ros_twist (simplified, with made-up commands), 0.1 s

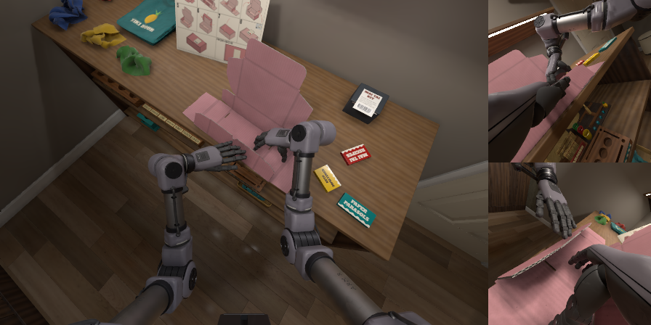R 509 -100 876, -7 8 -99, 48 88 4, 96, tips 15 -12 122, 26 105 124, 5 108 125, -16 106 122, -40 102 103. L 455 79 868, 14 -32 -94, -35 87 -35, 26, tips 55 -104 74, 30 -143 97, 5 -146 110, -19 -133 108, -44 -120 88. Base. Head 0 69. Camera 216 -1 1526, 36 0 -93, 0 -100 0

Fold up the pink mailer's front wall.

right_twist: {linear: {x: 0.000, y: 0.000, z: 0.000}, angular: {x: 0.00, y: 0.00, z: 0.00}}
right_gripper: {position: 0.089}
right_thumb: {thumb_x: 0.000, thumb_y: 0.000, thumb_z: 0.000}
right_index: {index_x: 0.000, index_y: 0.000, index_z: 0.000}
right_middle: {middle_x: 0.000, middle_y: 0.000, middle_z: 0.000}
right_ring: {ring_x: 0.000, ring_y: 0.000, ring_z: 0.000}
right_little: {little_x: 0.000, little_y: 0.000, little_z: 0.000}
left_twist: {linear: {x: -0.069, y: 0.018, z: -0.039}, angular: {x: -0.52, y: -0.26, z: 0.11}}
left_gripper: {position: 0.029}
left_thumb: {thumb_x: 0.000, thumb_y: 0.000, thumb_z: 0.000}
left_index: {index_x: 0.000, index_y: 0.000, index_z: 0.000}
left_middle: {middle_x: 0.000, middle_y: 0.000, middle_z: 0.000}
left_ring: {ring_x: -0.001, ring_y: -0.013, ring_z: -0.005}
left_little: {little_x: 0.000, little_y: 0.000, little_z: 0.000}
cmd_vel: {linear: {x: 0.000, y: 0.000}, angular: {z: 0.00}}
head: {pan: 0.00, tilt: 0.00}
